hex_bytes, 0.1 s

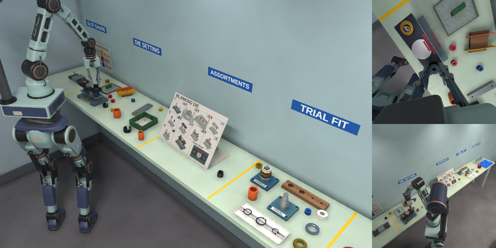R -609 946 2007, 0 100 0, 86 0 51, 31. Base. Camera 1089, 0 53 85, 100 0 0

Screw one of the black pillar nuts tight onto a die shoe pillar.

7FF8098018007FFA65FE9800800800
